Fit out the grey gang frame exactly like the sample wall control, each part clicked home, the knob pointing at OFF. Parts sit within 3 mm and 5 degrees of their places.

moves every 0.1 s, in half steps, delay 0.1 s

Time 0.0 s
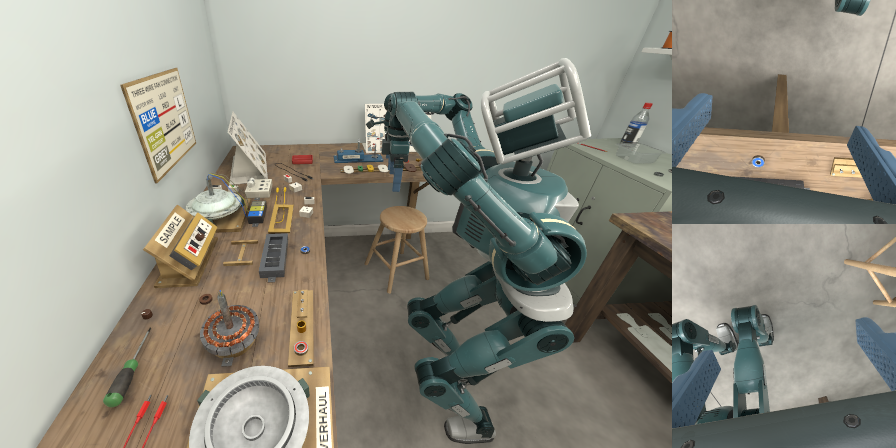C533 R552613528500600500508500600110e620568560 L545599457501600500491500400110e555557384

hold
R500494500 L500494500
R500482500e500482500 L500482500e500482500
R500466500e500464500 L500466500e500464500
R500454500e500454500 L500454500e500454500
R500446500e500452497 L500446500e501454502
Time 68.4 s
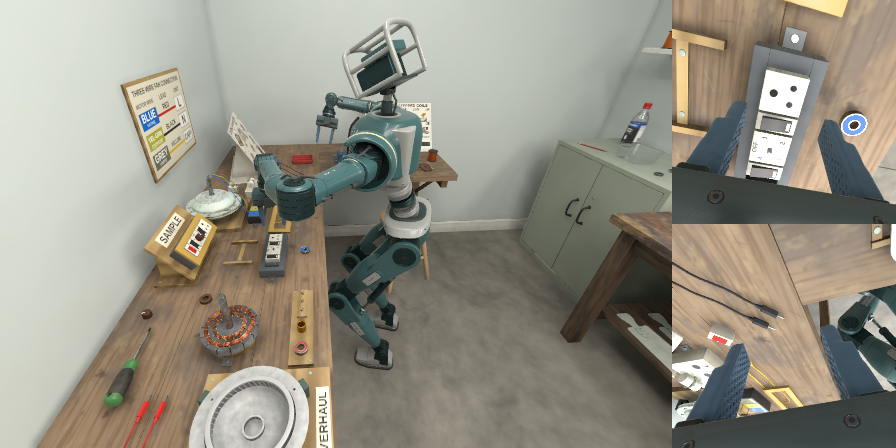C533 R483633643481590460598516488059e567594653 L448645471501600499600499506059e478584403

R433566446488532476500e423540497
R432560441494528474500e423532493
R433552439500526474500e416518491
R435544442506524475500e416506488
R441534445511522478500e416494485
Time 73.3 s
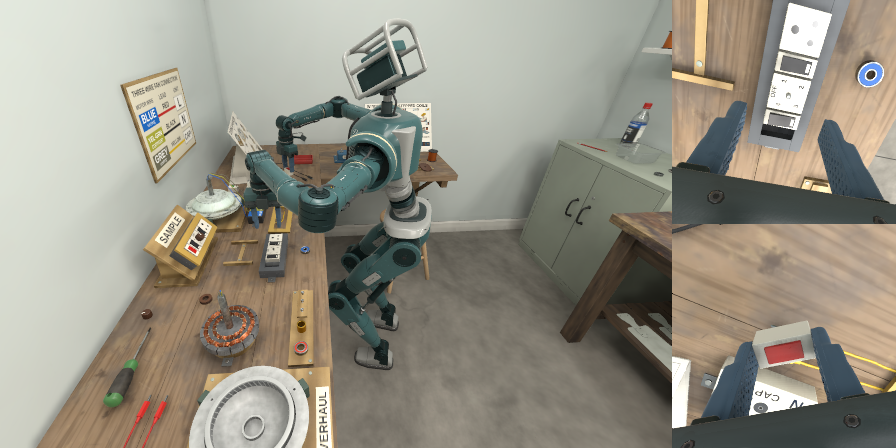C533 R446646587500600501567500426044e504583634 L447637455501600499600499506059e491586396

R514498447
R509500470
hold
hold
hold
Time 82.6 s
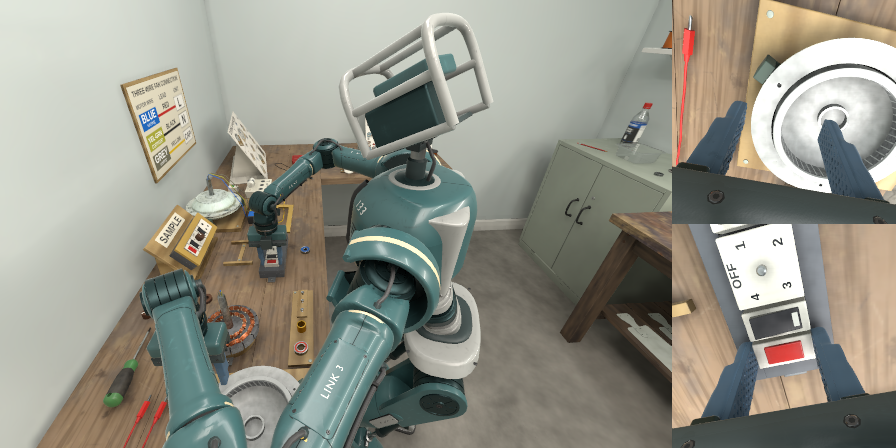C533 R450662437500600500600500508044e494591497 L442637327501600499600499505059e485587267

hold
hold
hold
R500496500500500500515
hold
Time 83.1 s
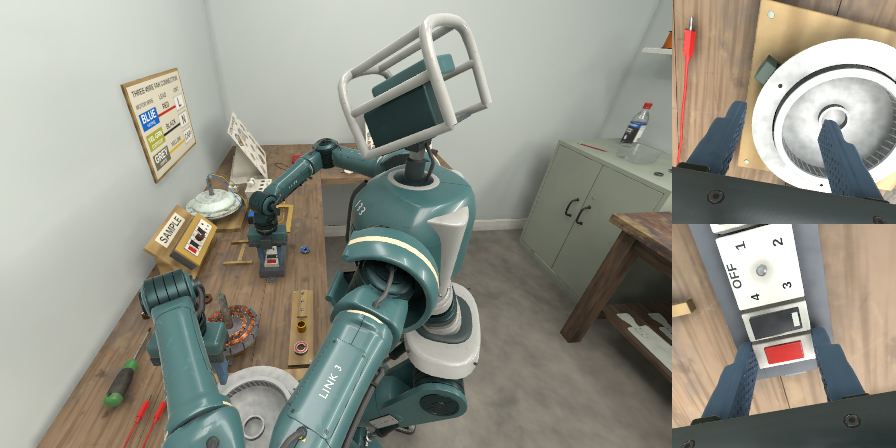C533 R450662437500600500600500508044e494591497 L442637327501600499600499505059e485587267

R500496500
hold
R500498500
R501480504
R500462513
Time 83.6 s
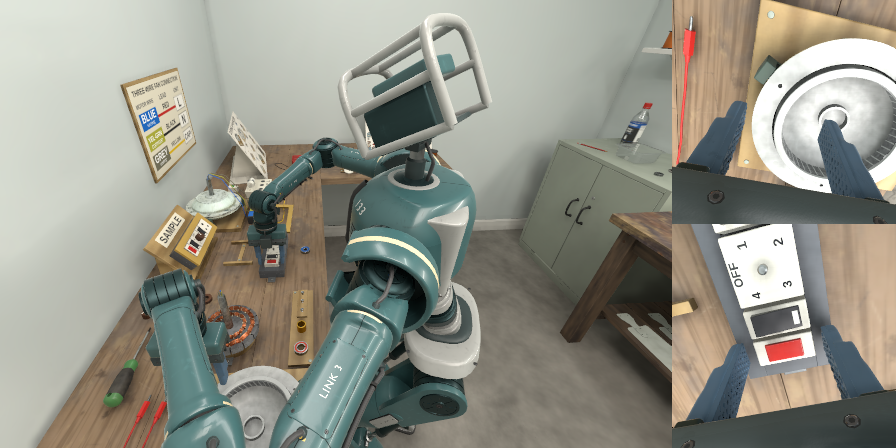C533 R450660437500600500600500508059e494590497 L442637327501600499600499505059e485587267

R498458542
R496464575500500500539
R494480597
R494494605499502498500
R494500607
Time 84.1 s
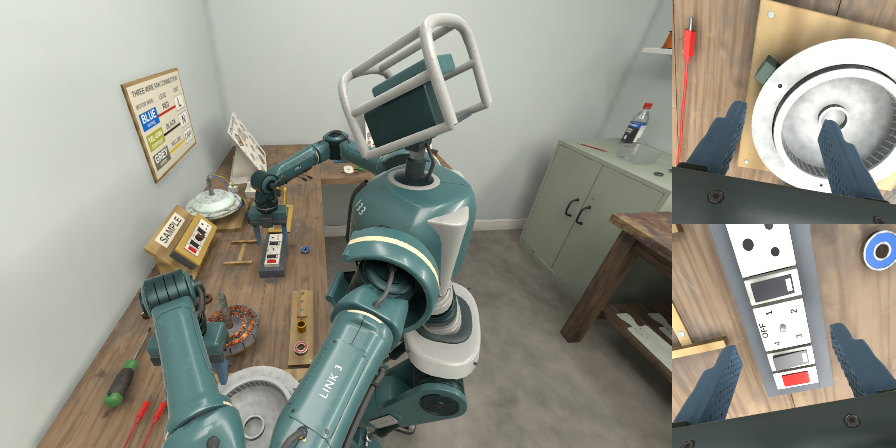C533 R449652454500600500600500508076e502586505 L442637327501600499600499505059e485587267

R494500607
R494500607
R494500607501502502500e540498524
R493502606e536492520
R493500606e531498516
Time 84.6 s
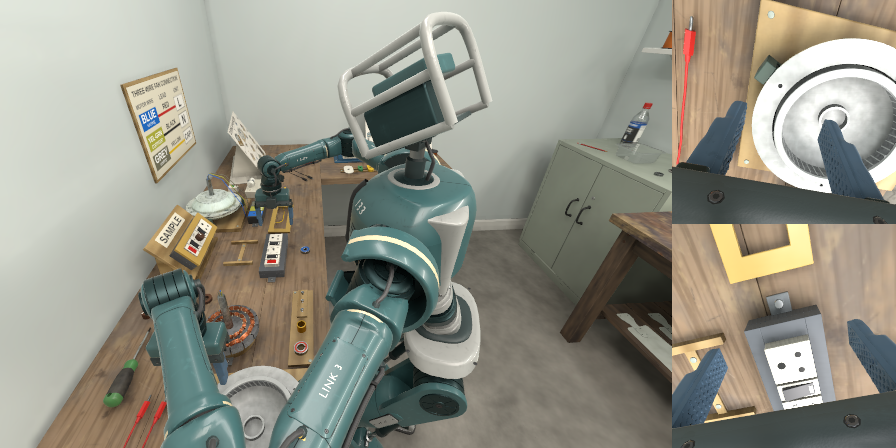C533 R447652483500600499600500507098e514587514 L442637327501600499600499505059e485586267

R493500606e522502511
R493500606500502500500
R494502595
R497502582
R496506559
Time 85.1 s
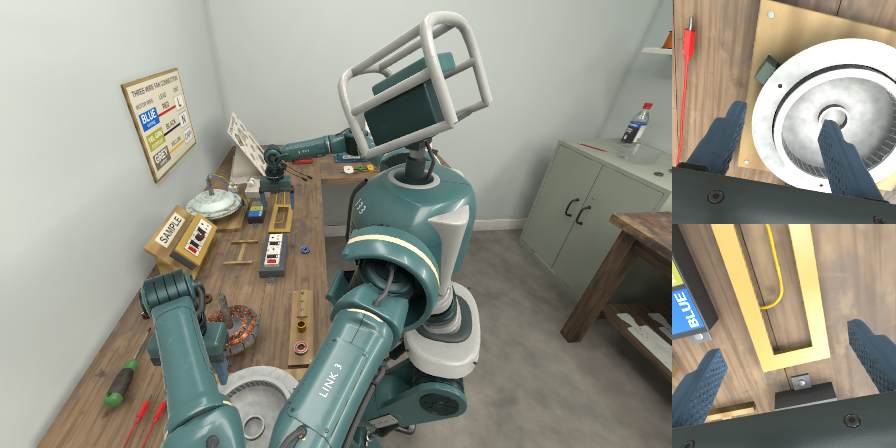C533 R445652510500600499600500506098e520587517 L442637327501600499600499505059e485586267

R497510538
R497508518
hold
hold
R500500500
hold
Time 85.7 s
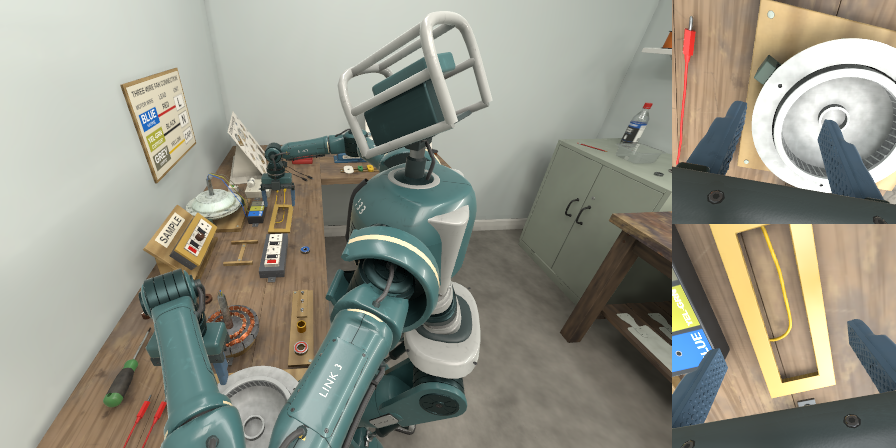C533 R445654517500600500600500506098e519588517 L442637327501600499600499505059e485586267

hold
R501520504502500499500
R502542506
R499558506502500499500
R499560506
R500550503502500499500
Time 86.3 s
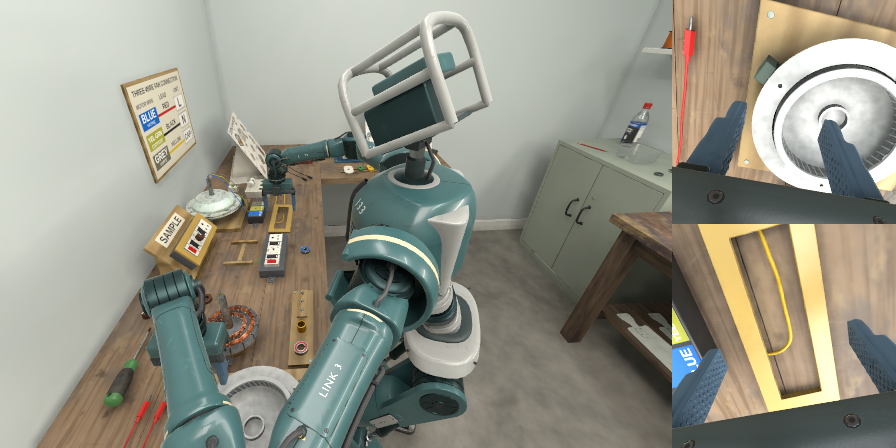C533 R445661518501600501600499506098e518591516 L442637327501600499600499505059e485586267

R501534502
R500516500
R500506500
hold
R500500500501500502474
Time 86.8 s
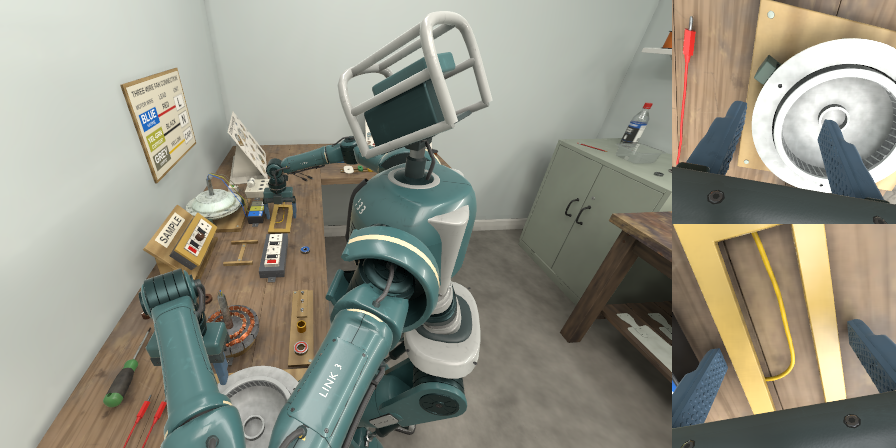C533 R445669519502600501600498506098e517594515 L442637327501600499600499505059e485586267

hold
hold
hold
hold
hold
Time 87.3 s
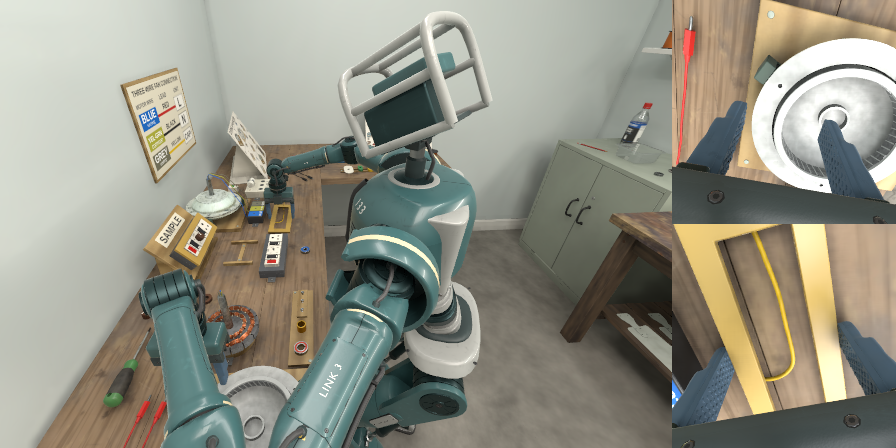C533 R445669519501600502600499506083e517594515 L442637327501600499600499505059e485586267

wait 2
R500478500
R501452494
R501428479
R503420459
R505438432499500498500
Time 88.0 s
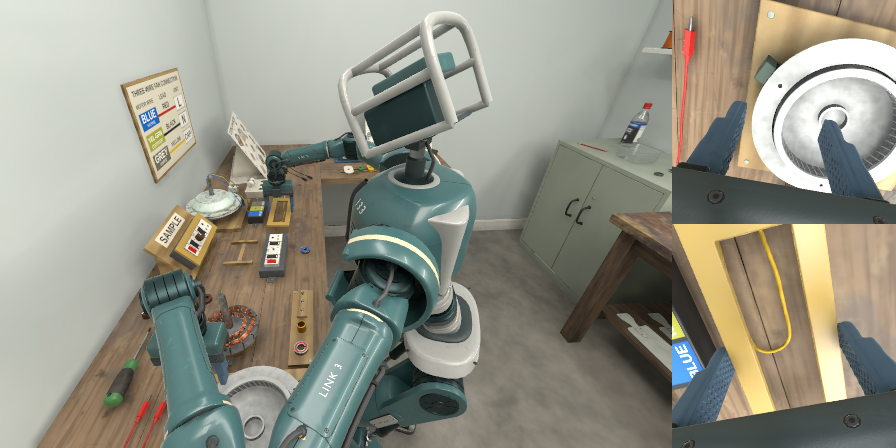C533 R445658516500600502600500506083e519591516 L442637327501600499600499505059e485586267

R505464407e495478497
R506486393e487482493
R506496390e482492491
R506500390497498500500
R505500388
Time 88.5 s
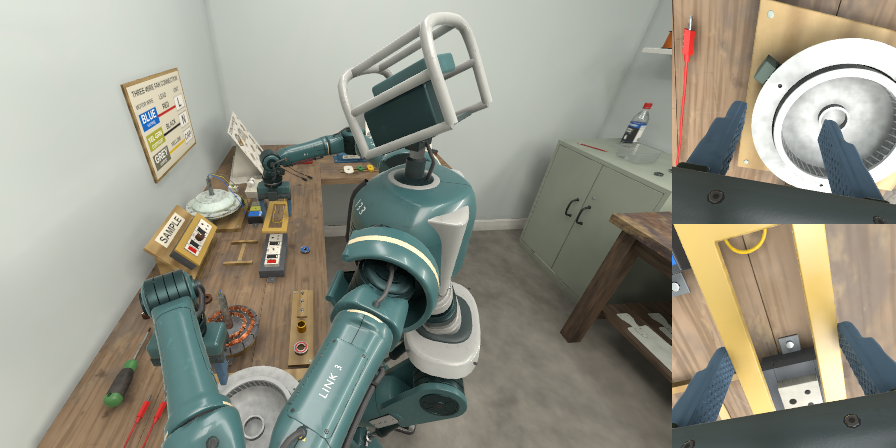C533 R447651490501600501600499506083e517586515 L442637327501600499600499505059e485587267

R505502388
R505502391500498500500
R506504403
R505508417
R502516442
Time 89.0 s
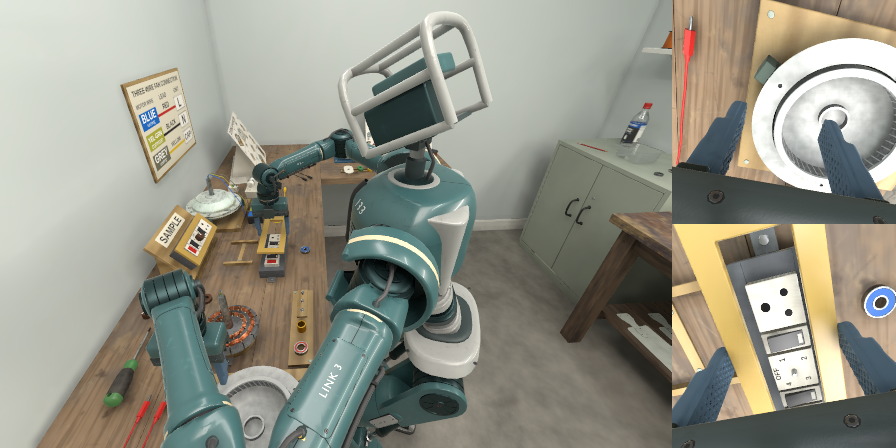C533 R448652462501600501600499507083e507586509 L442637327501600499600499505059e485586267

R501520466
R502516486
R501506494
hold
hold
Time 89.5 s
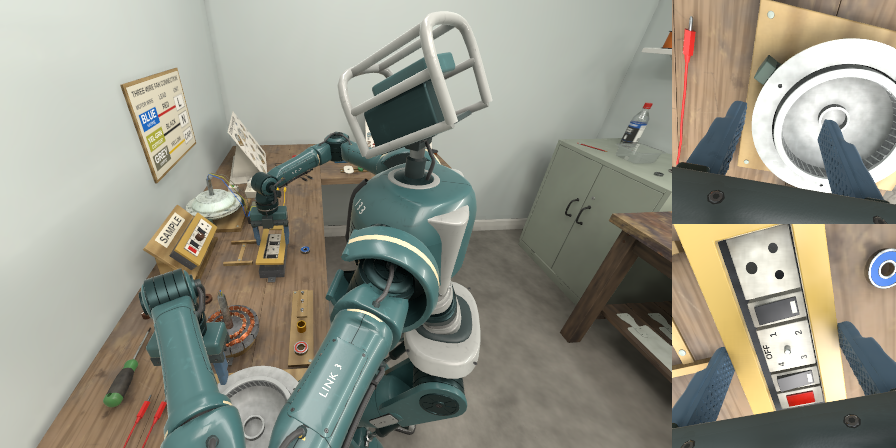C533 R449655455501600500600499507083e503588506 L442637327501600499600499505059e485586267

hold
hold
hold
R500500503
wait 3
R500506503498500494500e496496495
R498512504497498487500
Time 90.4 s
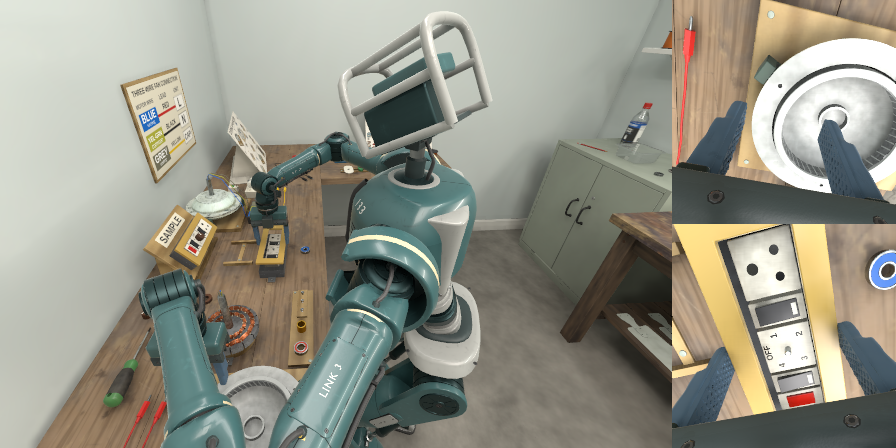C533 R449655455501600500600499507083e503588506 L442637327501600499600499505059e485586267

R497514503498498488500
R499514498499500493500
R499512498
R502508499
R502504496
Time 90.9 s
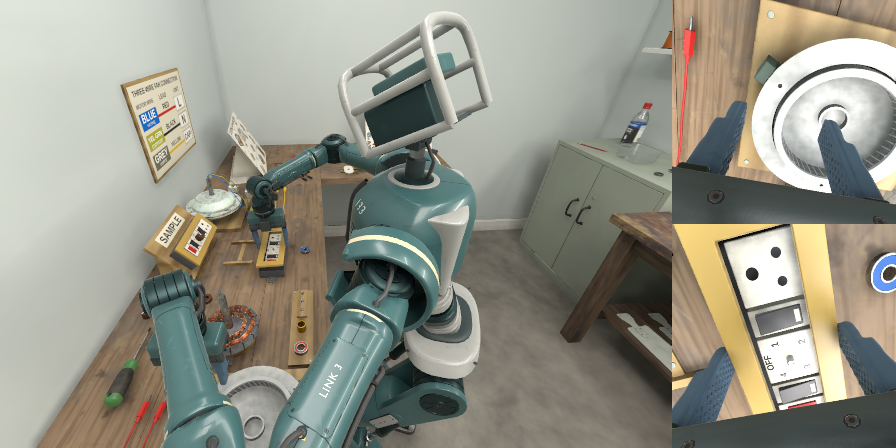C533 R448659456509600499599492508083e500589504 L442637327501600499600499505059e485586267

R503502495
R505502493502500499500
R506502495502500499500
R505504496501500504500
R505504496499500508500
